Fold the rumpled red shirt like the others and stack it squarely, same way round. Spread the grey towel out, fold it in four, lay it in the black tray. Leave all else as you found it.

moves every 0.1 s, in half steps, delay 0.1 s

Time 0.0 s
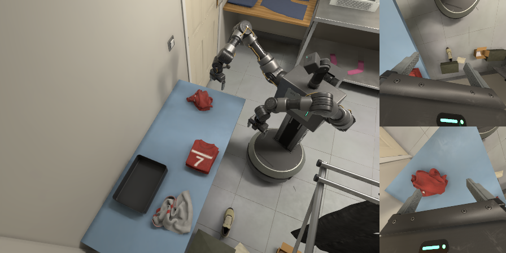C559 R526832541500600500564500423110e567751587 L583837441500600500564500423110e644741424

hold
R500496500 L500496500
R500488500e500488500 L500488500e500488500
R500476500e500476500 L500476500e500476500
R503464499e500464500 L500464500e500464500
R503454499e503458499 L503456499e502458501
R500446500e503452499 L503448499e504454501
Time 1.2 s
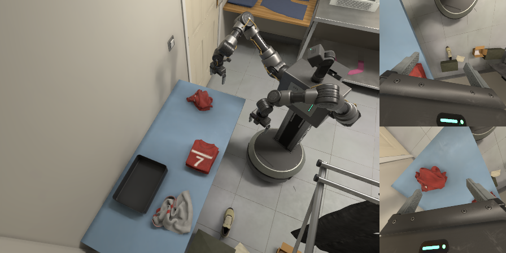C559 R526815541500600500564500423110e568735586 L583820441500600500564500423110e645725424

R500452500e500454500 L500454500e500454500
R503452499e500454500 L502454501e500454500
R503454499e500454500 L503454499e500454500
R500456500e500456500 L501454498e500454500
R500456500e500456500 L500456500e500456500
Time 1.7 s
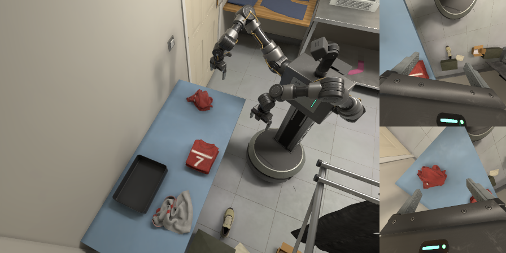C559 R526804541500600500564500423110e568723586 L583809441500600500564500423110e645714424

R500458500e500456500 L500458500e500456500
R500458500e500456500 L500458500e500456500
R500454500e500456500 L500454500e500456500
R501454498e500456500 L500456500e500456500
R503456499e499458502 L502458501e501456498
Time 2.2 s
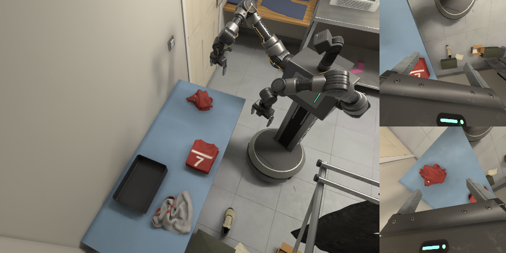C559 R525793541500600500564500423110e568712586 L583797441500600500564500423110e645702424

R502464501e497460501 L503464499e497458497
R500472500e495466503 L500472500e495464496
R500486500 L500484500
L500496500
hold
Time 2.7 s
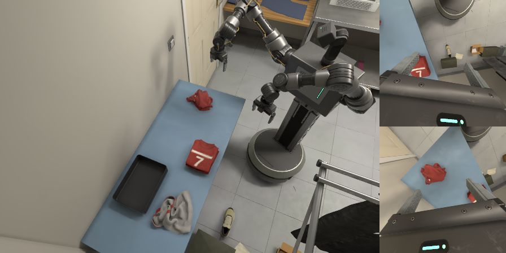C559 R526785541500600500564500423110e567703587 L583789441500600500564500423110e644693424

hold
hold
hold
Le498502493
Le494510481
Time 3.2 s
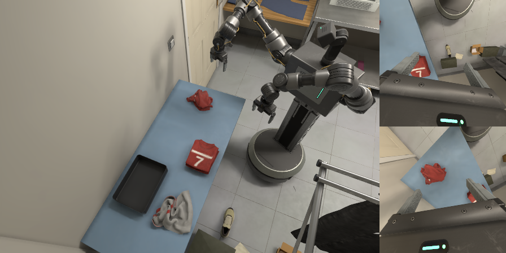C559 R526785541500600500564500423110e567704587 L583790441500600500564500423110e644694424

Le490516473
Le490518473
hold
hold
hold
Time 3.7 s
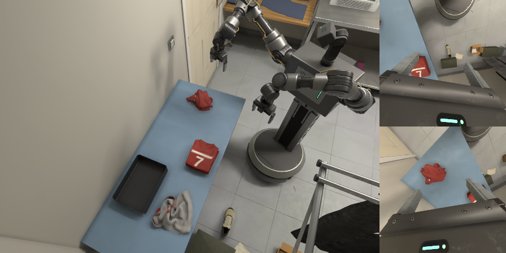C559 R526785541500600500564500423110e567704587 L583790440500600500564500423110e642697419

hold
B506500500
B518500500
B531500500
B542500500
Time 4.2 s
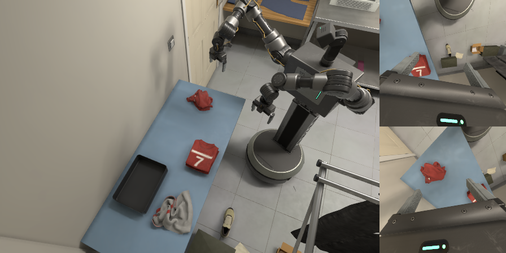C559 R523784539499600500564500423110e565703585 L580789439500600499564500423110e640697417

B551500499
B558500499
B561500499
L502498501 B561500499
B557500499
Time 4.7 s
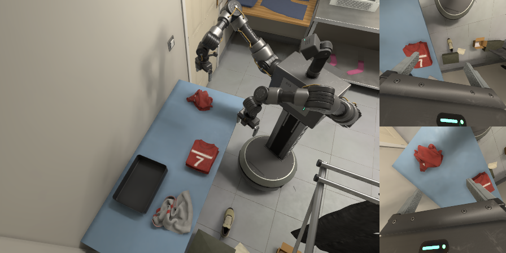C559 R498785519500600500564500423110e543703567 L555790418500600500564500423110e618697399

B551500500
B544500500
B532500500
B519500500
B507500499
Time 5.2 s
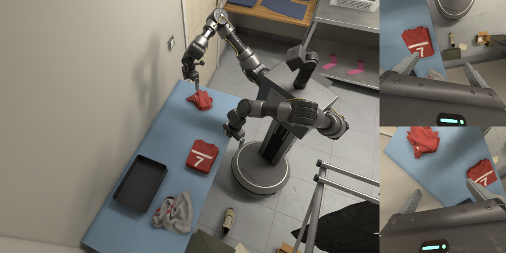C559 R479785503501600500563500423110e523703550 L536790403501600500563500423110e597697382

B502500494
B501500486
B503500476
R496502501 B504500468
L492502499 B506500460
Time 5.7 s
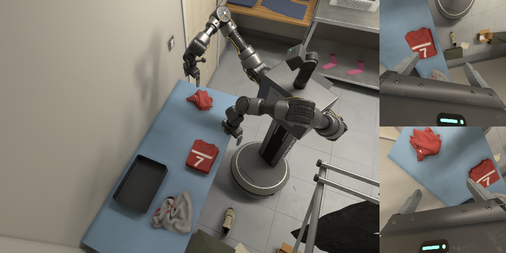C559 R482784512500600500559500419110e525703553 L534789408500600500559500419110e592697382

B507500452
B508500444
B509499439
B510499433
R499500502 B510499429
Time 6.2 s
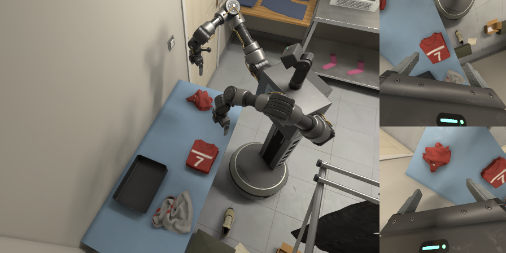C559 R491785539500600500542500409110e541703570 L520789427500600500542500409110e574697390

B511499425
L501500503 B511499423
B512499420
B512499420
B512499420
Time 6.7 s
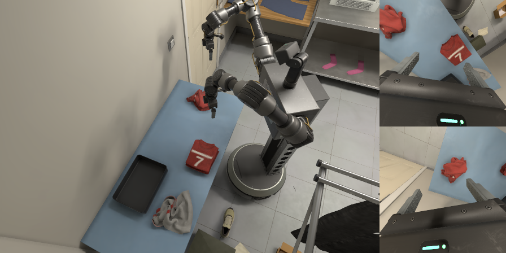C559 R514785575500600500513500401110e571704590 L509789459500600500513500401110e551697407

B511499420
B511499424
B511499427
B510499430
B509499436
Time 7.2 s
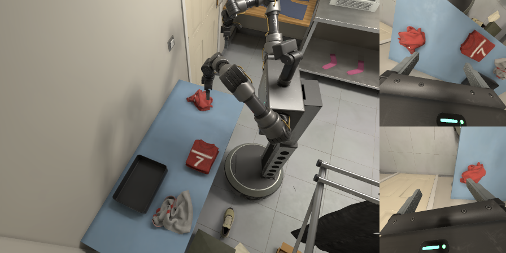C559 R547785602500600500484500401110e606704600 L509789493500600500484500401110e532697431

B509499441
B508499448
R499500497 L499500497 B506499455
B505499463
R499498497 L499500496 B504499471
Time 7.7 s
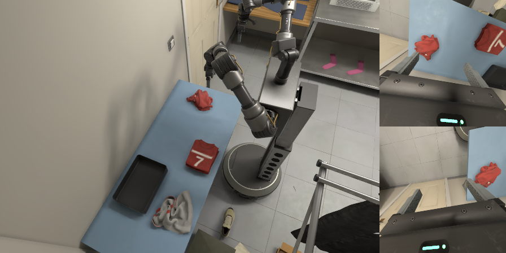C559 R574785614500600500464500407110e632704600 L514789515500600500464500407110e524697451

R497498497 B503499479
B502500488
L497500497
hold
R499498497
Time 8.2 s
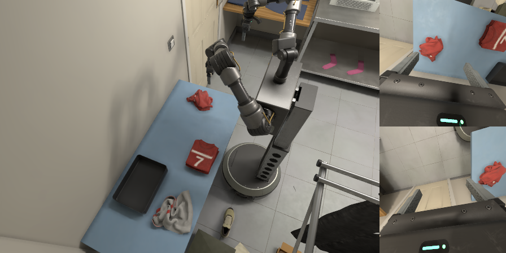C559 R581785617500600500459500409110e640704599 L515790521500600500459500409110e522697458

hold
hold
hold
hold
hold
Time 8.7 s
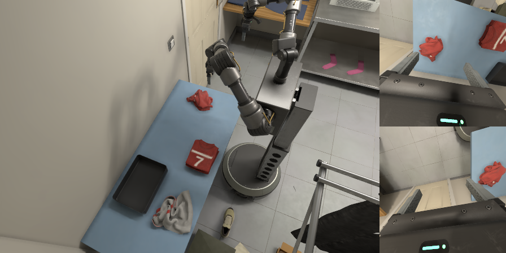C559 R581785616500600500459500409110e640703599 L515790520500600500459500409110e522697458

L501502498500496500500
L501504498500492500500
L500508500500488500500
L498508499500486500500
L498510499500484500500
L498510499500484500496
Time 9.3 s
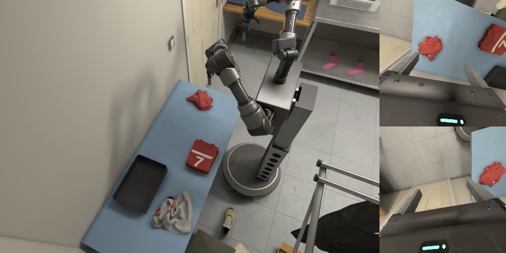C559 R581785616500600500459500409110e640703599 L515791520500600500466500406110e521698458

L500510500500482500500
L500510500500480500495
L498512499500478500500
L498514499500478500500
L498516499500478500500
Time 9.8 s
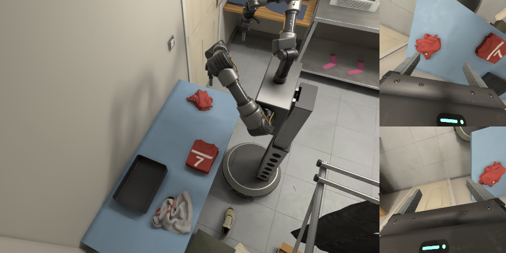C559 R581785616500600500459500409110e640703599 L515794520500600499482500402105e519700459

L500516500500476500497
L501516498500474500500
L501516498500472500500
L498518499502472501500
L498518499502470501496
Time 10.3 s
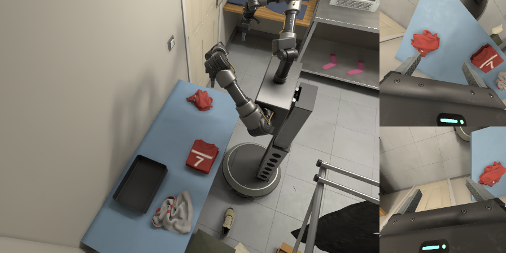C559 R581785616500600500459500409110e640703599 L515798520500600499504499400102e516703460

L498520499500470500500
L498520499500468500500
L498520499500468500500
L498522499500468500496
L500522500500466500500
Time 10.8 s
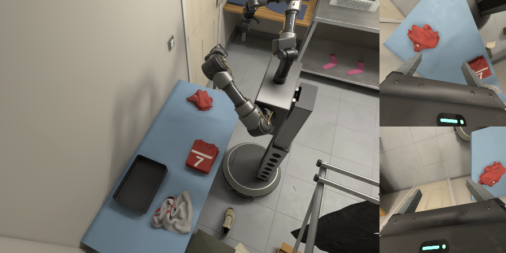C559 R581785616500600500459500409110e640703599 L514803520500600500531500405098e513708460

L500522500500466500500
L498522499500464500500
L498524499500464500496
L498526499500464500500
L498526499500464500500
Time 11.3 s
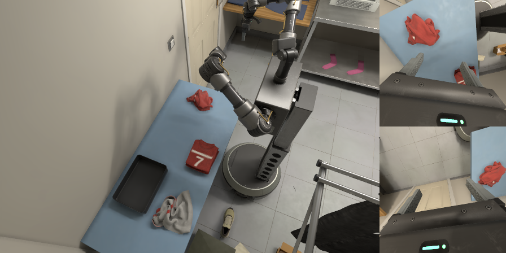C559 R581785616500600500459500409110e640703599 L514809520500600500558500419090e509713462

L498526499500462500500
L498526499500462500496
L498526499500462500500
L500528500500462500500
L498528499499462502500
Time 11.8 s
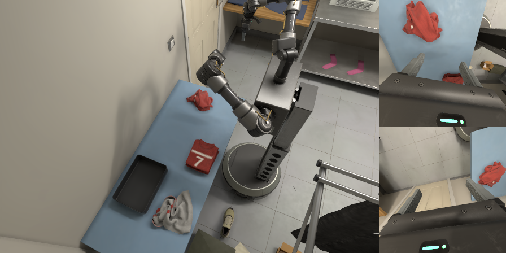C559 R581785616500600500459500409110e640703599 L514815520501600500582499442086e505720463

L498528499499460502495
L500528500502460501500
L500528500502460501500
L498530499500462500500
L498530499500460500496
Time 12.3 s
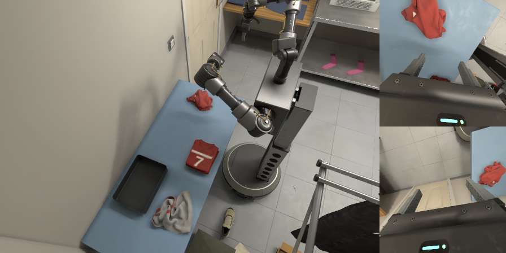C559 R581785616500600500459500409110e640703599 L513823521500600500597500474081e502727465

L498530499500460500500
L498528499500460500497
L498530499500462500500
L498530499500462500500
L498530499500460500500
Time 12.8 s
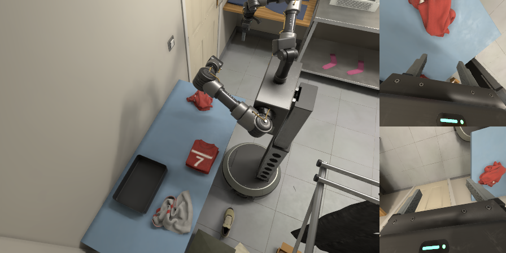C559 R581785616500600500459500409110e640703599 L513830521500600500600500509074e500735466

L498530499500460500496
L497530501500462500500
L498530499500462500500e498522506
L500530500500462500500e498524506
L500530500502462501496
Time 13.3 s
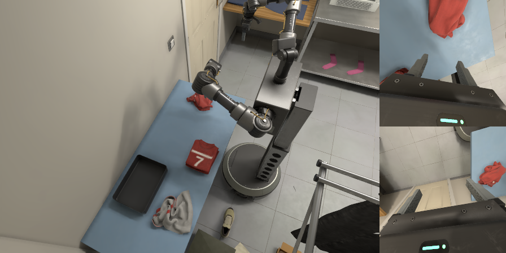C559 R581785616500600500459500409110e640703599 L512838521501600500591500542070e498742467

L498530499500464500500
L496530499500464500500
L498530499499464502500
L498530499499464502496
L500528500500466500500
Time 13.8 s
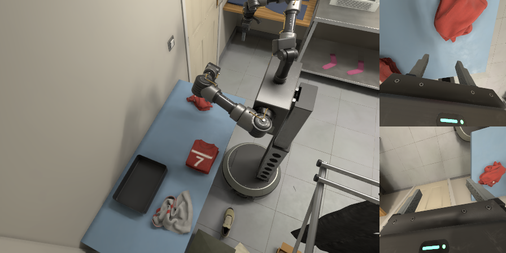C559 R581785616500600500459500409110e640703599 L512846521500600500572500569066e497750468

L498528499500468500500
L498528499500468500500
L498526499502468501496
L497526501502468501500
L498526499500470500500
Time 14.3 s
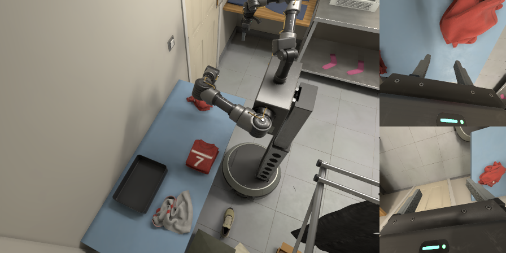C559 R581785616500600500459500409110e640703599 L512853521500600500549500587058e496757468

L500526500500472500500
L500524500500472500497
L500522500500474500500
L498522499500474500500
L498520499500476500500
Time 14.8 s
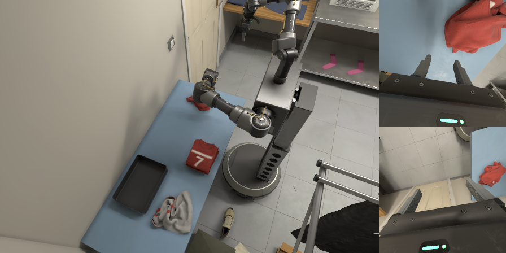C559 R581785616500600500459500409110e640703599 L511859521500600500526500597055e496764468

L498520499500478500500
L500518500500480500500
L500520500500480500496
L498518499499480502500
L498516499499482502500
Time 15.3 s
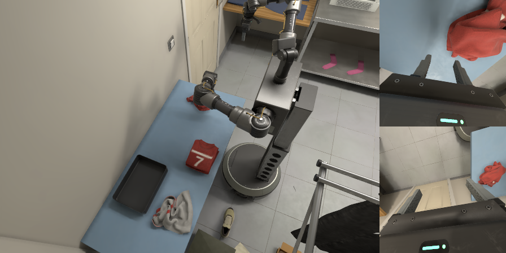C559 R581785616500600500459500409110e640703599 L511864521501600500506500600055e497769468

L500514500500484500500
L498512499500486500500
L498510499500488500500
L500510500500490500500
hold
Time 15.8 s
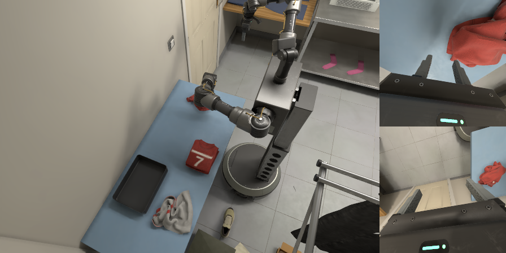C559 R581785616500600500459500409110e640703599 L511868521500600500493500600051e497773468

hold
hold
L500508500502498501496
L501520504502498501492
L500532506
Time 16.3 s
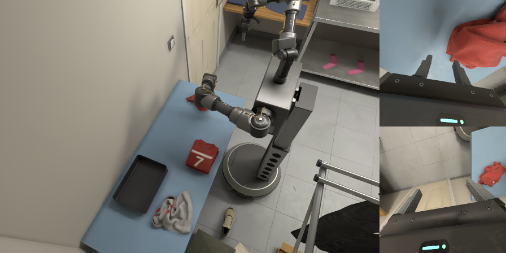C559 R581785616500600500459500409110e640703599 L511870521500600500489500599045e498774468

L501538509500500500495
L501546509
L501546511
L499546508
L499542508
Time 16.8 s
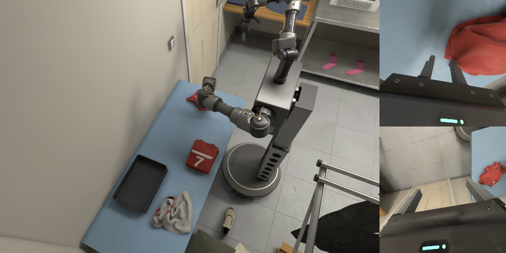C559 R581785616500600500459500409110e640703599 L511880524500600500489500599038e501781471

L499536504
L499528504502500501497
L499514502
L500506500
hold
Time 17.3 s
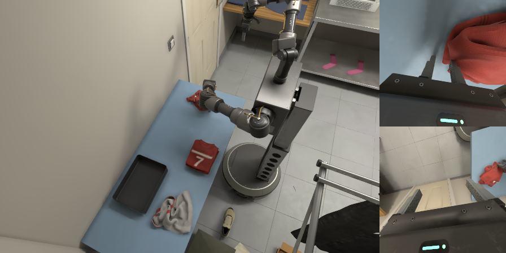C559 R581785616500600500459500409110e640703599 L511887525500600501489499599035e505787472

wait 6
L500502500
L500504500
hold
L500504500
hold
L501504498500500500496
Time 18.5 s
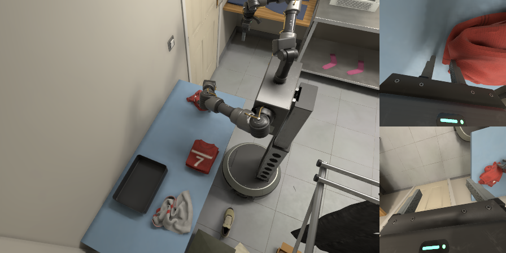C559 R581785616500600500459500409110e640703599 L511888525500600501489499599035e505787472

hold
L498504499498500499492
hold
L500502500500500500496
L501504498
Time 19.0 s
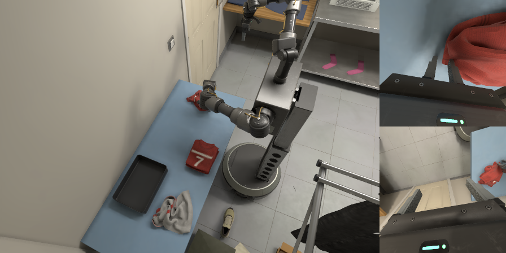C559 R581785616500600500459500409110e640703599 L511888525500600501489499599023e505788473

L501504498500500500495
hold
hold
hold
L498504499500500500495
hold
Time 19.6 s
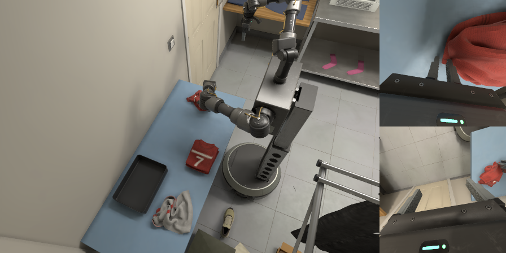C559 R581785616500600500459500409110e640703599 L511889525500600501489499599018e505788472

L500502500500500500496
L501502498
L501502498498500499497
L500504500
L500504500500500500506
